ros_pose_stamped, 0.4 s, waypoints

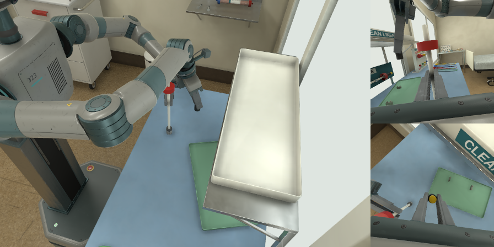R 630 156 1129, 23 18 -96, 59 -81 -1, 23. L 495 205 1048, 27 -96 0, -96 -27 1, 11. Base. Camera 770 -570 1845, -16 64 -75, 96 27 2
right_pose: {position: {x: 0.6302, y: 0.1556, z: 1.1292}, orientation: {x: -0.941, y: -0.305, z: -0.140, w: 0.048}}
right_gripper: {position: 0.0227}
left_pose: {position: {x: 0.4954, y: 0.2051, z: 1.0476}, orientation: {x: 0.567, y: -0.423, z: 0.562, w: 0.428}}
left_gripper: {position: 0.0107}
base: {forward: 0.0000, left: 0.0000, turn_left: 0.000}

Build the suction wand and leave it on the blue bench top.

right_pose: {position: {x: 0.5857, y: 0.1780, z: 1.2281}, orientation: {x: -0.937, y: -0.317, z: -0.139, w: 0.049}}
right_gripper: {position: 0.0000}
left_pose: {position: {x: 0.4956, y: 0.2054, z: 1.0476}, orientation: {x: 0.568, y: -0.424, z: 0.561, w: 0.427}}
left_gripper: {position: 0.0005}
base: {forward: -0.0008, left: 0.0000, turn_left: 0.000}
